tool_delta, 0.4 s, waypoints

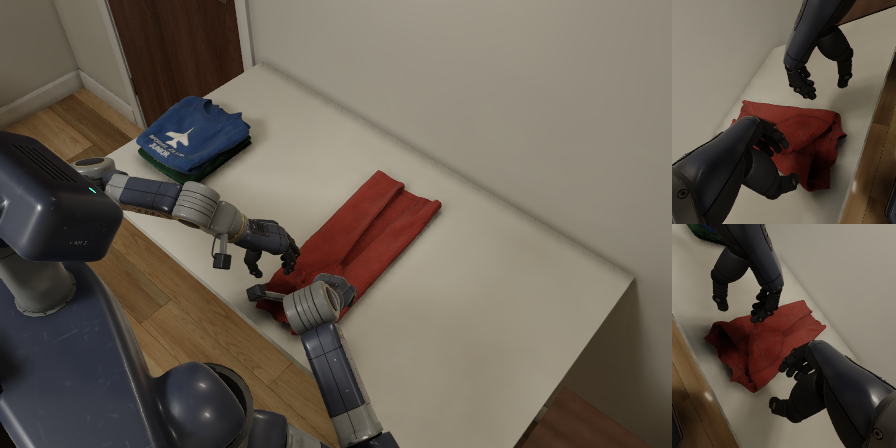R -22 995 605, 0 100 0, 25 0 97, 39, tips 15 20 125, 21 74 126, 4 74 125, -12 75 122, -27 77 109. L -125 994 708, 0 100 0, -97 0 -23, 40, tips 15 -19 124, 21 -74 125, 4 -74 125, -12 -74 122, -28 -76 109. Base. Camera 1897, 0 77 64, 100 0 0

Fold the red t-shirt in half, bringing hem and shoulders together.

R500500500500500500499t500500500i500500500m500500500r500500500l500500500 L501500500500500500501t500500500i500500500m500500500r500500500l500500500 B493474557
